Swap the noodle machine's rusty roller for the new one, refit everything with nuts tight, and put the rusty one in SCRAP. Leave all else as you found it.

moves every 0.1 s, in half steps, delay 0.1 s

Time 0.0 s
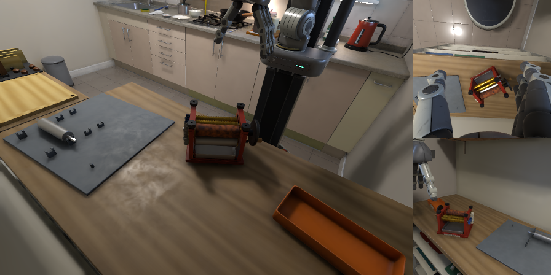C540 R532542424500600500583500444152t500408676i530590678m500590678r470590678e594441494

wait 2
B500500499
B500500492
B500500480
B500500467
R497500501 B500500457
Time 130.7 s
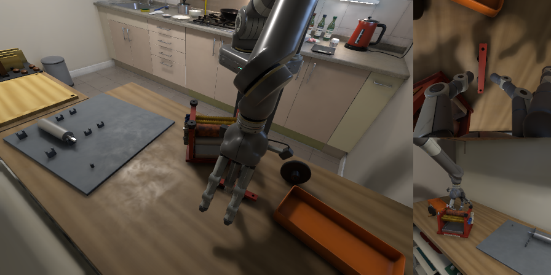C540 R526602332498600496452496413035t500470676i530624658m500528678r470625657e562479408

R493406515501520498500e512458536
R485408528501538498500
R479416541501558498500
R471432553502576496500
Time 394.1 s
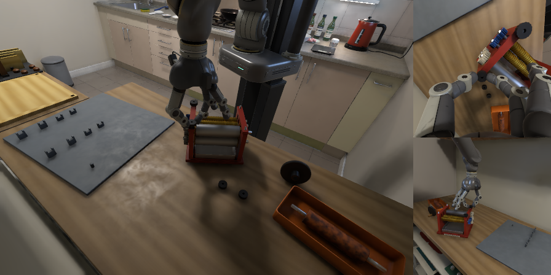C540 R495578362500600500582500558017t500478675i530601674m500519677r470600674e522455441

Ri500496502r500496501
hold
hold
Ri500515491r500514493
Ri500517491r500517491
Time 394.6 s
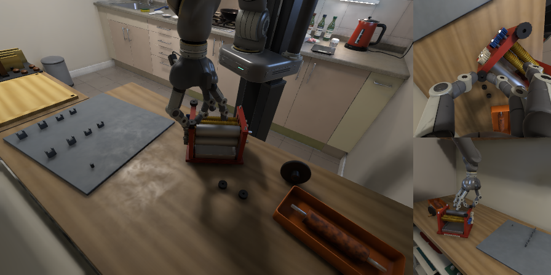C540 R495578362500600500582500558017t500478675i530595676m500519677r470594676e522455441

Ri500517490r500517490
Ri500516489r500516489
Ri500515488r500513490
Ri500512490r500510492
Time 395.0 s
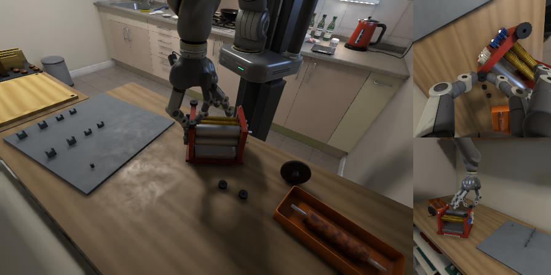C540 R495578362500600500582500558017t500478675i530614665m500519677r470613665e522455441

Rr500507495
hold
hold
R500496500500516500500
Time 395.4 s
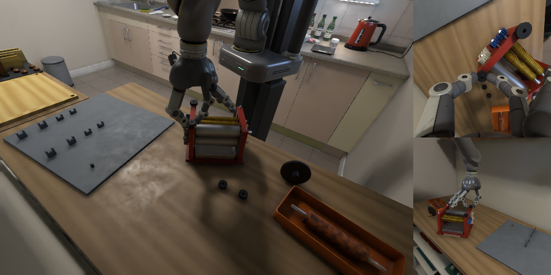C540 R495578362500600500582500558017t500478675i530625656m500519677r470626656e522455441

R500496500500534500500
R500496500500556500500
R499496502500576500500
R499496502500588500500
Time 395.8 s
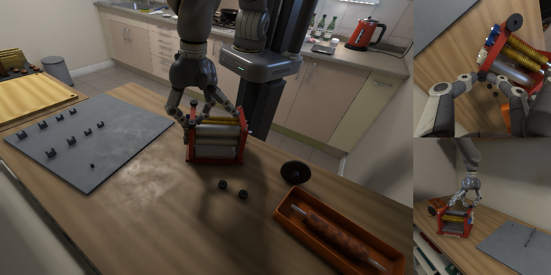C540 R495578362500600500594500535017t500478675i530626656m500519677r470624657e524455440

R500496500500594500500e527498488
R500496500500598500500
R500496500500598500500
R499496502500598500500
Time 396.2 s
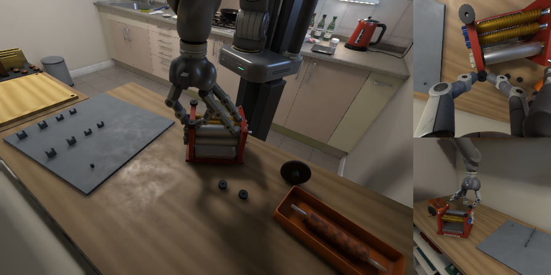C540 R494578362500600500593500464017t500478675i530626656m500519677r470624657e529455438

R499496502500598500500
R499496502500598500500
R499496502500598500500
R500496500500598500500
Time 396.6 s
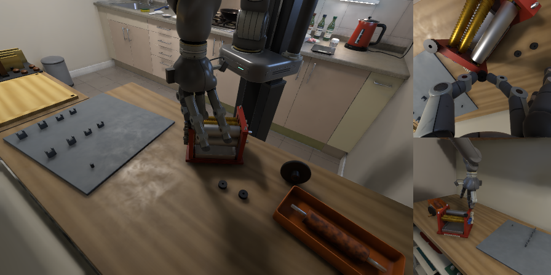C540 R494578362500600500543500409017t500478675i530626656m500519677r470624657e533455436

R502496501500598500500e528502487
R502496501500598500500
R502496501500598500500
R500496500500598500500
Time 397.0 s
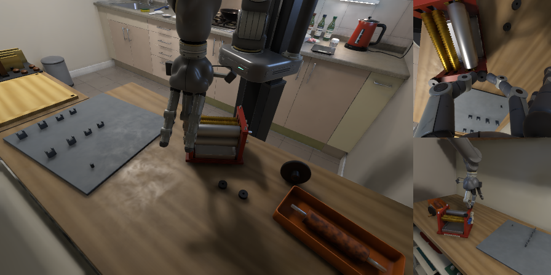C540 R494578362500600500467500405017t500478675i530626656m500519677r470624657e538456433

R500496500500598500500
R502496501500598500500
R502496501500598500500
R500496500500598500500e533510485
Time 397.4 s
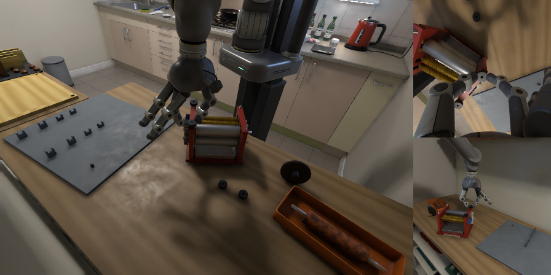C540 R494578362500600500411500455017t500478675i530626656m500519677r470624657e543457431

R500496500500598500500
R500496500500598500500
R500496500500598500500
R500496500502598501500
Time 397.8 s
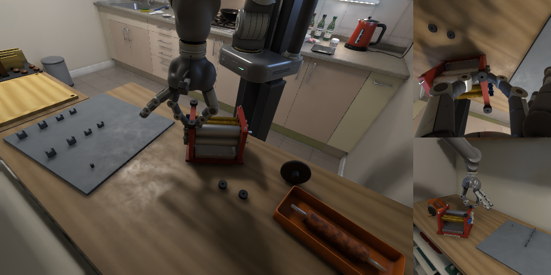C540 R494578362501600500404501530017t500478675i530626656m500519677r470624657e550459427

R500496500502598501500
R500496500500598500500
R500498500500598500500e541522477
R500496500500598500500
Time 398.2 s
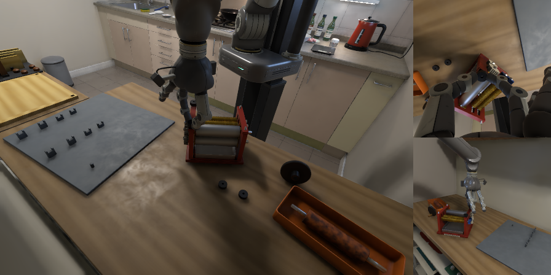C540 R494578362501600500452500588017t500478675i530626656m500519677r470624657e557462423

R500496500502596501500
R500496500502590501500
R500496500500582500500
R500496500499562502500
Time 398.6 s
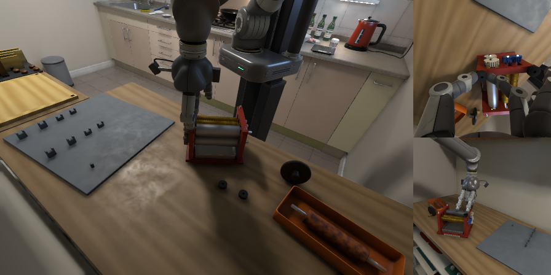C540 R494578362500600500524499597017t500478675i530626656m500519678r470624657e566469418

R500496500500542500500
R500496500500520500500
hold
R499496502500500500500
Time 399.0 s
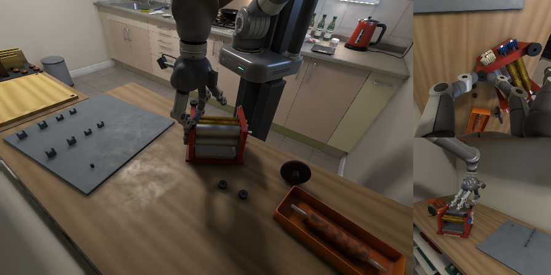C540 R494578362500600500556500583017t500479675i530626656m500519678r470624657e570472415

hold
Rt500520492m500468485r500502498
Rt500507498m500488496r500501499
Rt500499500m500501500r500499500
Rt500498500m500502500
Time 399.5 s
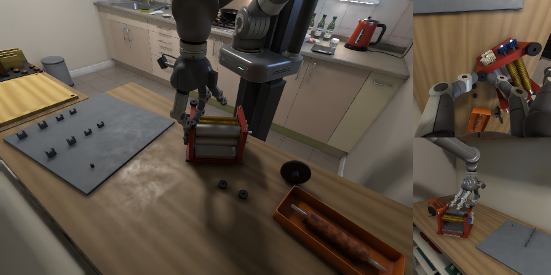C540 R494578362500600500556500583018t500478675i530626656m500520678r470625657e570472415

R500498500t500497499m500503499r500501499
Rt500496499m500503499
Rt500494500i500500501m500506499
Rt500496501m500505500
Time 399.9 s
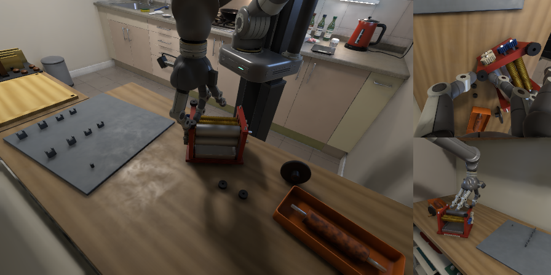C540 R494577362500600500556500583025t500475675i530626656m500523678r470621661e570472415

R499500502500498500500t500497501i500499501
R499500502500484500500m500501501r500503497
R500500500500466500500
R500498500500446500500r500504497
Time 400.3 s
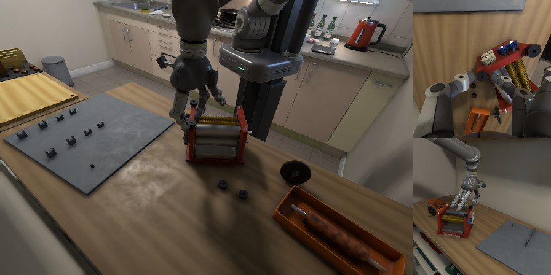C540 R494578362500600500551500586034t500471675i530625657m500528678r470622659e569472416

R500496500500426500500r500504496
R499498502500412500500r500503498
R499500502500406500500
R500500500500404500500
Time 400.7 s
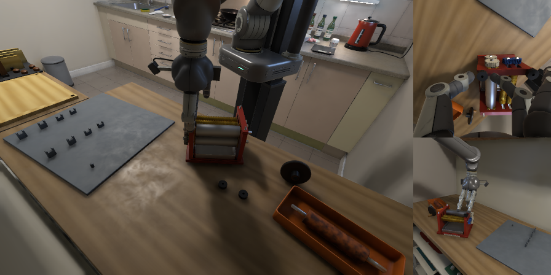C540 R494577362500600500500500600034t500471676i530625657m500528678r470625657e563466420

R502498501500402500500
R500498500500402500500
R500498500500402500500
R500500500499402497500
